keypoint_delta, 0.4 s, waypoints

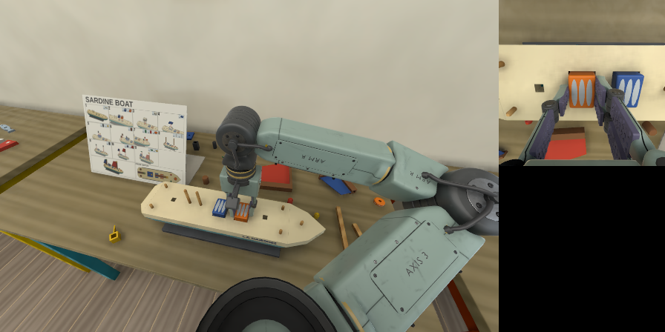R -18 421 268, 0 100 -1, -98 0 21, 35. Base. Head 12 44. Camera 1333, 0 70 72, 100 0 0

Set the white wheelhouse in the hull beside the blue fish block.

R499501501513498496491500501 B500499500
